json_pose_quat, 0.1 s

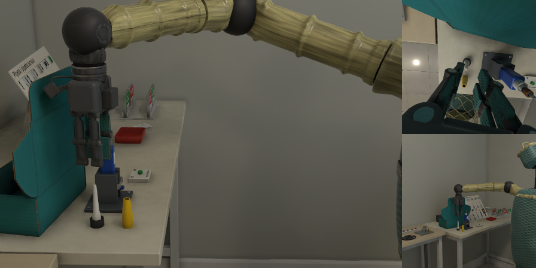R 783 65 152, 0 0 -100, -6 -100 0, 29. Camera 436 925 485, 15 -94 -31, -99 -16 1
{"arm": {"position": [0.783, 0.065, 0.152], "rotation": [0.000, -1.000, 0.028, -0.002], "gripper": 0.029}}

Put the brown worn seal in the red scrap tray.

{"arm": {"position": [0.786, 0.039, 0.193], "rotation": [-0.001, -1.000, 0.027, -0.001]}}
